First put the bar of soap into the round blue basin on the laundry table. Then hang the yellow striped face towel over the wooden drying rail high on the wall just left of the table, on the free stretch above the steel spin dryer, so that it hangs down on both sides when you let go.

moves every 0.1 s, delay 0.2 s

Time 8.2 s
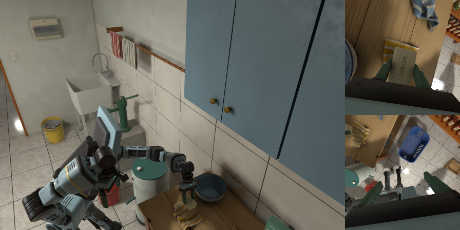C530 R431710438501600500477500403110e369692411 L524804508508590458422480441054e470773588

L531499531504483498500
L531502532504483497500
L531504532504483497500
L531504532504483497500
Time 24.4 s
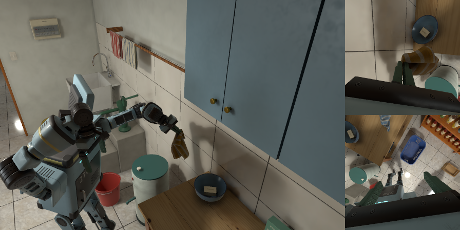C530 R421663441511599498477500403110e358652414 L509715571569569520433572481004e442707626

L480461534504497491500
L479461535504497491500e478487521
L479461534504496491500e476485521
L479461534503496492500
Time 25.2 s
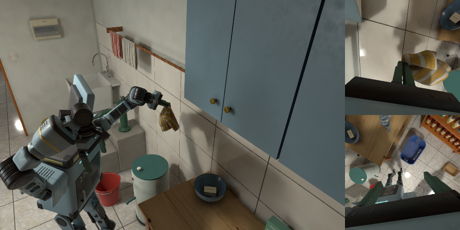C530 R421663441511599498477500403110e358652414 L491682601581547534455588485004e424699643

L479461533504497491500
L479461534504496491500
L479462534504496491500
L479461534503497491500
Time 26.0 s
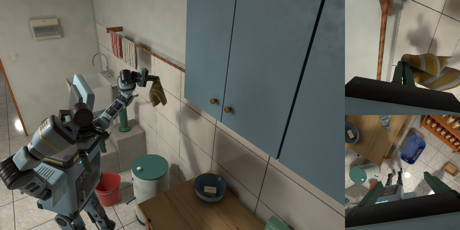C530 R421663441511599498477500403110e358652414 L472648631586521546481598492004e411698652

L480465532504496492500
L482466529504497492500
L486474521503498493500
L490484514502499495500
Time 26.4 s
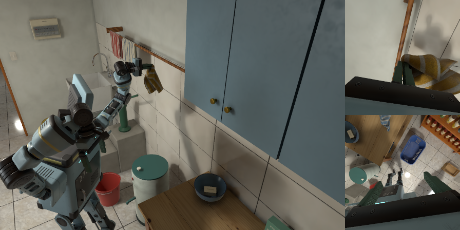C530 R421663441510599498477500403110e358651414 L462631645586507551493600497004e407696653

L495492506
hold
hold
hold
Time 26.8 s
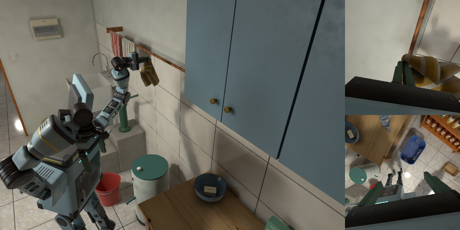C530 R421663441511599498477500403110e358651414 L458623652585500553500600500004e406695654

hold
hold
hold
hold
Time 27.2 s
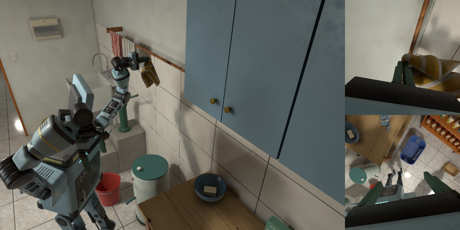C530 R421663441511599498477500403110e358651414 L458623652585500553500600500004e406695654

hold
L504494503
L510487506
L518477510
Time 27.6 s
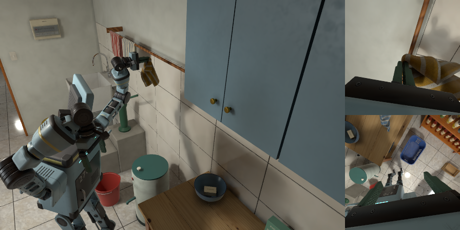C530 R421663441511599498477500403110e358651414 L458623652585500553500600500004e406694653

L526469514
L532469517500501499500
L535473520
L537481522
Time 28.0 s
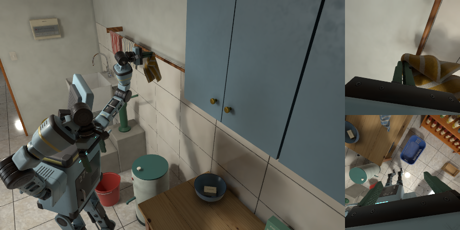C530 R421663441511599498477500403110e358651414 L467612657585501552500600499004e411685647

L538489523501500499500
L538496523
L537501522
L532509519
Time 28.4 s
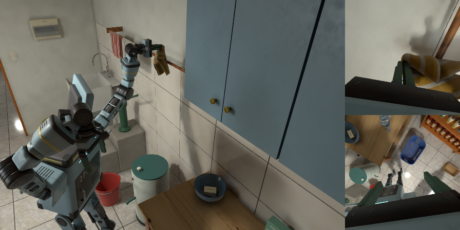C530 R421663441511599498477500403110e358651414 L484605667586500552500600499004e415679640

L525517515
L516522511
L509525507
L506525504
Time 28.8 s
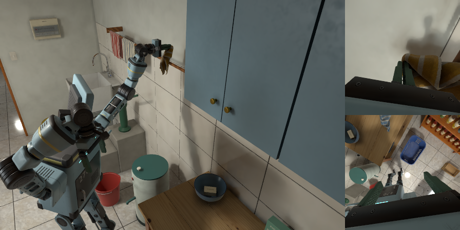C530 R421663441511599498477500403110e358651414 L497610674586500552500600500004e418682640

L505522502
L503516501
L502511501
hold
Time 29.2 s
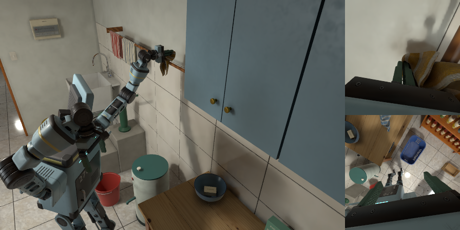C530 R421663441511599498477500403110e358651414 L499620676586500552501600500004e417689645

hold
hold
hold
hold
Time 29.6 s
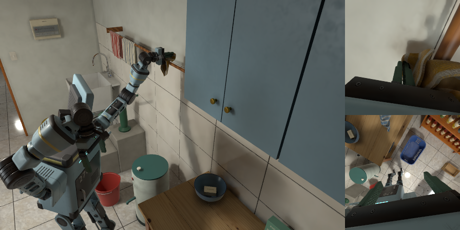C530 R421663441511599498477500403110e358651414 L499622676586500552500600500004e416691646

hold
hold
hold
hold
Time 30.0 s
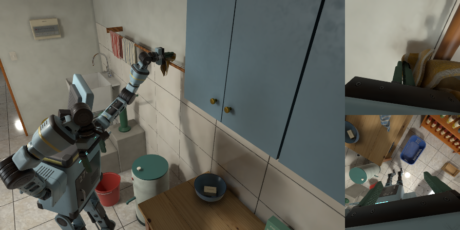C530 R421663441511599498477500403110e358651414 L499622676586500552500600500004e416691646

hold
hold
hold
hold
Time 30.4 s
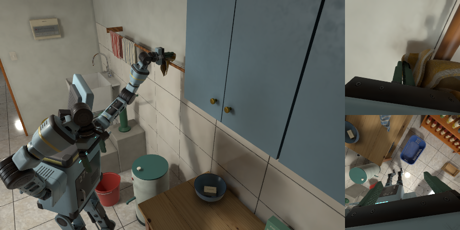C530 R421663441511599498477500403110e358651414 L499622676586500552500600500004e416691646

hold
hold
hold
hold
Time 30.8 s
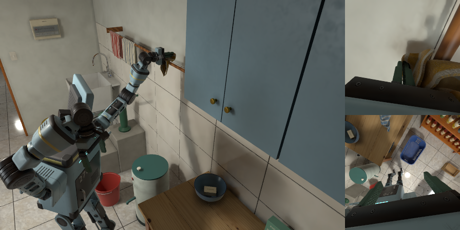C530 R421663441511599498477500403110e358651414 L499622676586500552500600500004e416691646

hold
hold
hold
hold
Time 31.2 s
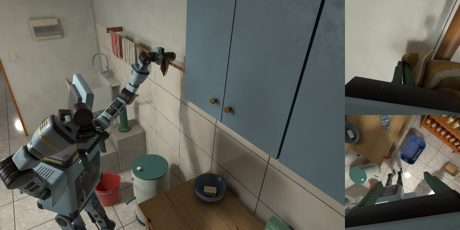C530 R421663441511599498477500403110e358651414 L499622676586500552500600500004e416691646

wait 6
L500500500500500500510
L500499500
L500497500500500500515
L500496500
L500497500500500500503e499495500
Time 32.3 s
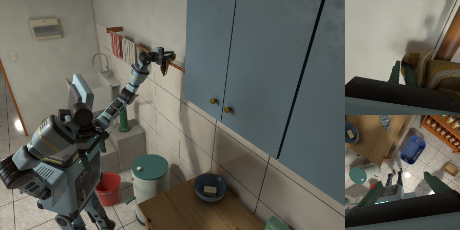C530 R421663441511599498477500403110e358651414 L499622676586500551500600500024e417690646

L500497500e498496500
L500497501
L499494500
L498491499
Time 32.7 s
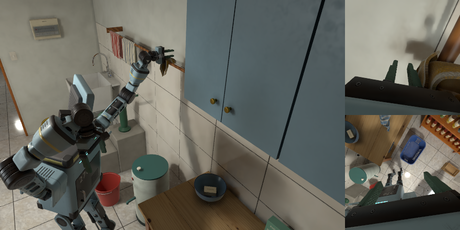C530 R421663441511599498477500403110e358652414 L500620676586500551500600500027e416689645

L495484497
L492477494500500500503
L482478489
L472482483500500500504
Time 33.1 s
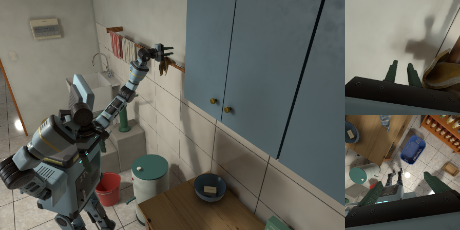C530 R421663441511599498477500403110e358652414 L497613675586500552500600499027e417683641

L464490479
L459496476501500500515
L457501475501500499500
L456503474501500497523
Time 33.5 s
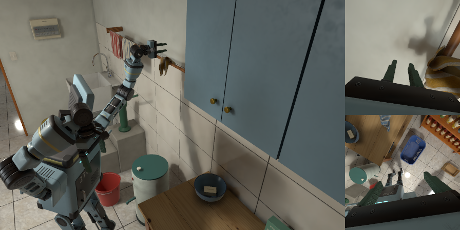C530 R421663441511599498477500403110e358652414 L482608666586499552500600500045e414683644

L457505474502500496500
L459506475503500496527
L461507476503501496500
L464506478503501496513
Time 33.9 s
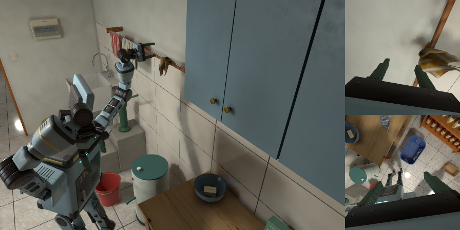C530 R421663441511599498477500403110e358652414 L466610656585494552505600503075e410687648

L473504484502500497500
L483503490501500498500
L493502495
hold
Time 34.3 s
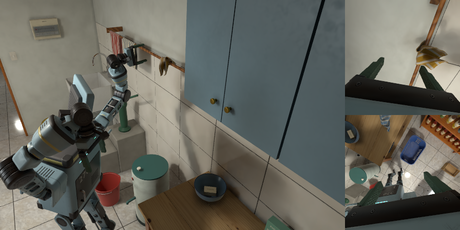C530 R421663441511599498477500403110e358652414 L452612648585487551511599507095e407690651

hold
hold
L504501500499500501493
L510504501498500503475
L519508501497500507500
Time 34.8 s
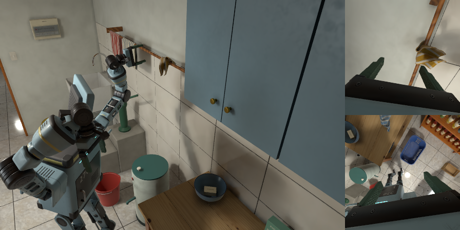C530 R421663441511599498477500403110e358652414 L451612647585487551511599507094e407690651

L526511502495500510475
L530513502493500511500e506490492
L531514502493500511472
L530514503493500512500
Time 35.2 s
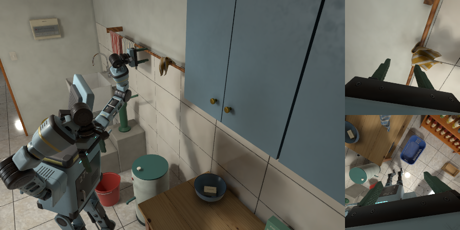C530 R421663441511599498477500403110e358652414 L460616648586500551500600500050e409687649

L531514502493500512474
L532514502493500512500
L533513503494500511486
L531511506495500508500
